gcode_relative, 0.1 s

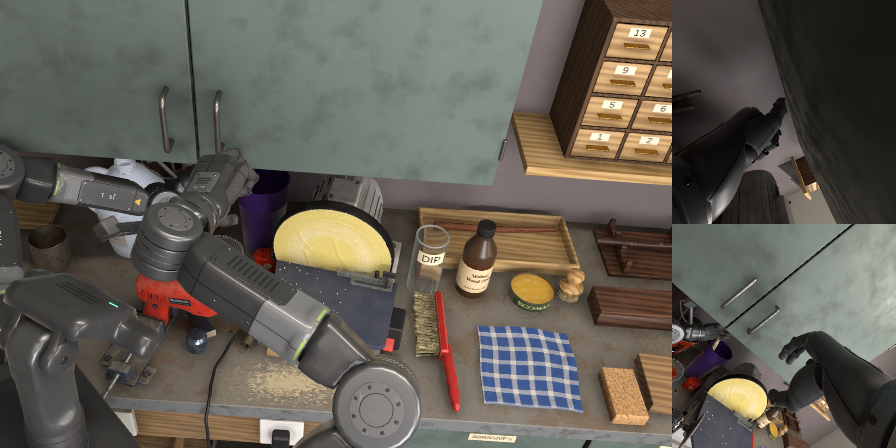R 379 128 449, 62 18 -76, 57 56 60, 50, tips 15 14 124, 24 79 125, 6 79 125, -10 41 66, -21 39 60. L 616 371 308, 66 -65 38, -70 -72 -2, 0, tips 54 -100 78, 23 -46 56, 5 -45 53, -13 -42 47, -29 -44 55. Camera -86 -521 1119, 54 51 -67, 73 -68 7

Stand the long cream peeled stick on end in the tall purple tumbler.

T1 G91 G1 X0.0 Y0.0 Z0.0 A0.0 B0.0 C0.0 S50.2
T2 G91 G1 X1.5 Y-5.7 Z-5.9 A1.9 B0.9 C-0.5 S0.0
